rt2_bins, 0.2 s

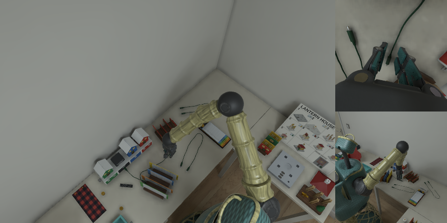R 633 -58 39, 1 -3 -100, 94 35 0, 30. Camera 165 253 1568, 42 -27 -87, -53 -85 0

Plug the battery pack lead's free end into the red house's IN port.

0 130 124 118 128 128 126 187
